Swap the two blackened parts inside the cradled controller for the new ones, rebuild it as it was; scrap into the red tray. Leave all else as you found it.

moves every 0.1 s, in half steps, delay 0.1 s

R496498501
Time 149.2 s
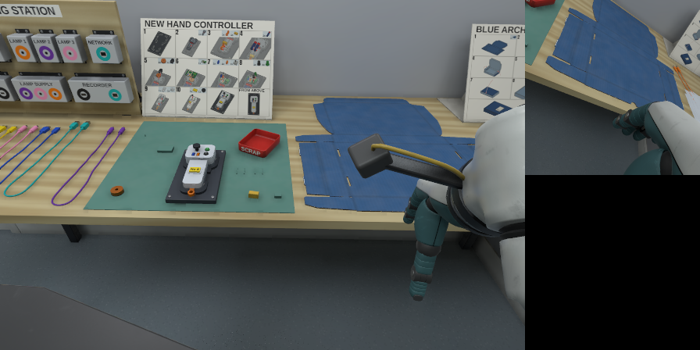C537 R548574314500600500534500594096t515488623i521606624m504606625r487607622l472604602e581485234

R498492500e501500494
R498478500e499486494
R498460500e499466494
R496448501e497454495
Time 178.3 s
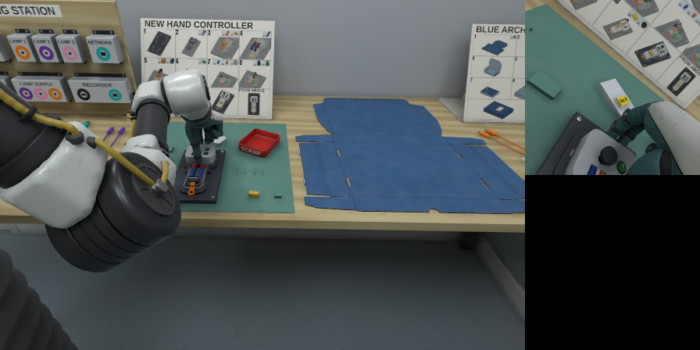C537 R464603414500600501502499600056t514512625i524583626m506584626r490540566l479539559e463554309

Rt504544486i498473494m499473491r500500497
Rt505549482i497471493m499472490l501500497
R499506496498500501500t506550481i497470493m499471490r500500497
R499504496496500501500m499472491r500500497l501501498
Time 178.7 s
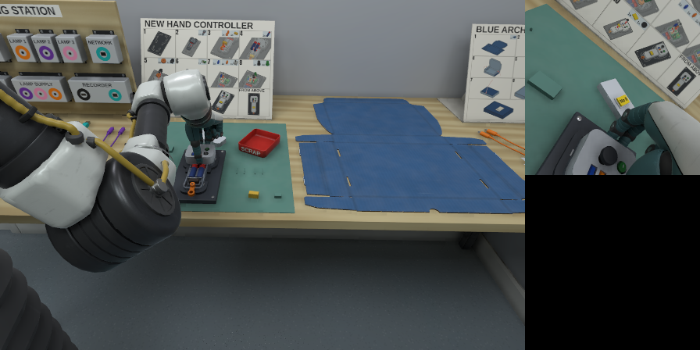C537 R464603414500600500502500600052t514514624i523581625m506581625r490540563l479539557e463554309

R499500498494500500500l500500498
R499498498492502500500r500500497l500500498
R499498498492502500500
R499496496492500500500t505550481r500501497l500501498
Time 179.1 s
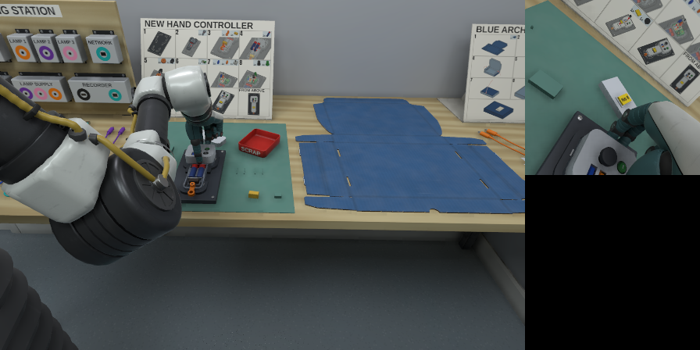C537 R464603414500600496502504600052t515514625i523581625m506581625r490540560l479540554e463554311

R499496496492500500500
hold
Rr499501498l500501498
hold
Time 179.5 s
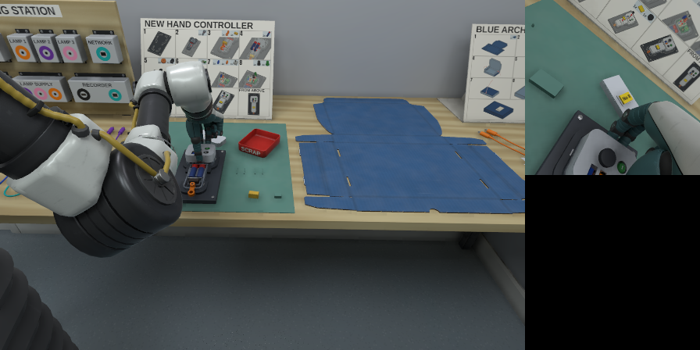C537 R464603414499600493502507600052t514514625i523581625m506581625r490542557l478541552e463554313

hold
hold
R498500494504500499500t504543486i498475495m500476493r500502499
R498502494508500498500t503535490i499479496m500479495
R498504494510500499500t502530493i499482497m500482496
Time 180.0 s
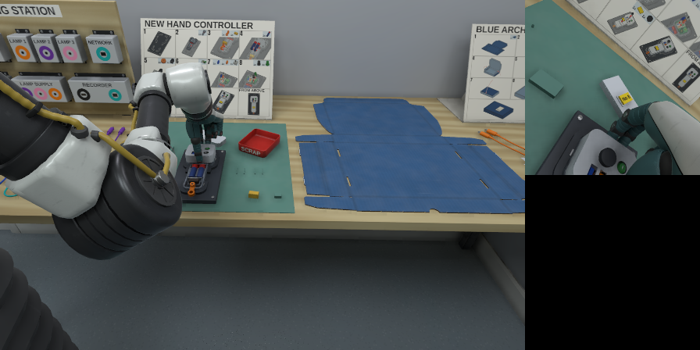C537 R464603414500600495502505600052t514514625i523581625m506581625r490543556l478542551e463554312

R498504494510500499500t502526495i499484498m500484497
R498502494506500500500t502524495i499486498m500486497
Rt501522496
Rt501521496i499486498
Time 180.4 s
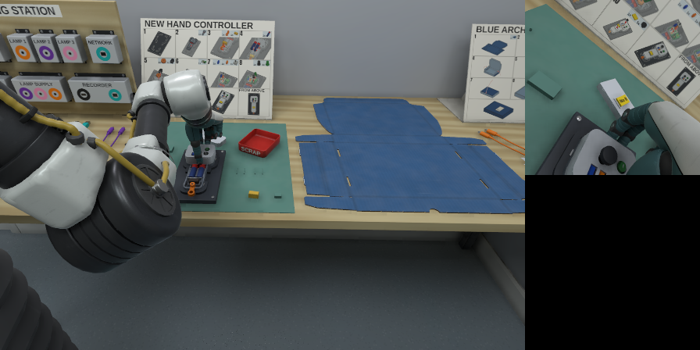C537 R464603414500600501502499600053t514513624i524581625m507581625r490543555l478542551e463554309

Rt501520497i499487498m499487497
Rt501515498i499490499m500490498
Rt500505500i500497500m500497500
Rt500499500i500501500m500501500
Rt500497500i500503500m500503500
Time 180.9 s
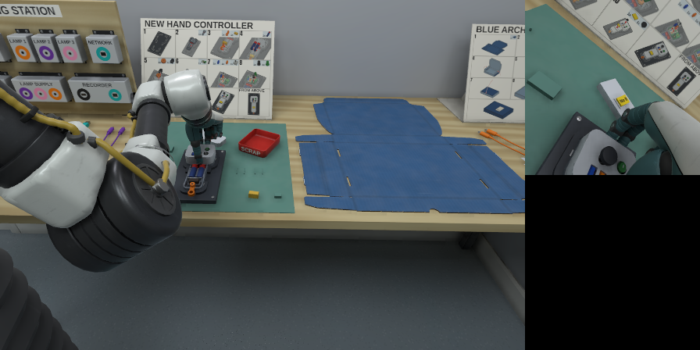C537 R464603414500600501502499600054t514512624i524581625m507581625r490543555l478542551e463554309

Rt500496500i500504500m500504500
hold
hold
R499496496t500495500i500499500m500499500
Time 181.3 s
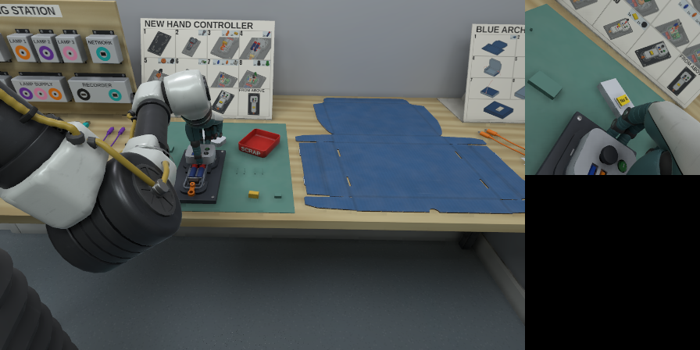C537 R464603414500600501502499600059t514512624i524586625m507586626r490543555l478542551e463554309

R497488497t500494500i500498500
R496480499
R492478502t501500500
R488482503t500501500m500499500
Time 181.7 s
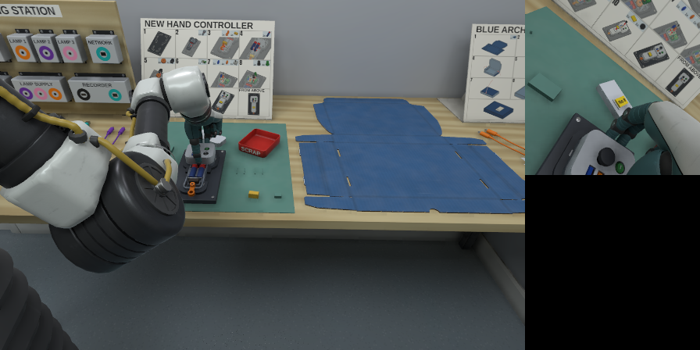C537 R463601413500600500502500600063t514506624i524584625m507585626r490543555l478542551e464554309

R487486504
R490492503t500501500r500498504l500499503
Rt501501500r500499503
Rt501502501r500498507l501498506
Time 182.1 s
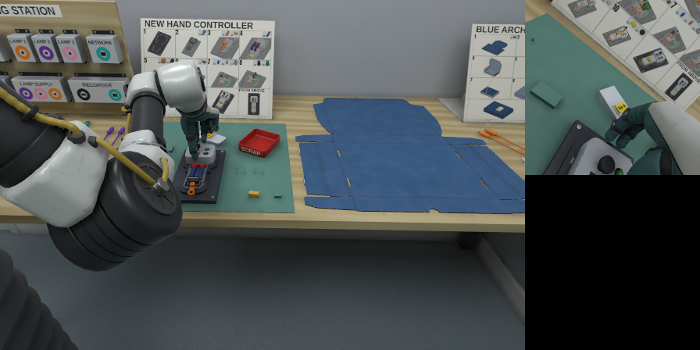C537 R462599414500600501502499600062t514507624i524584625m507584626r490542557l478541552e463554309

Rr500499504
Rt500506500i500495500m500495500r500498507l501499505
Rt500504500
Rt500504500i500495500m500495500l500500502
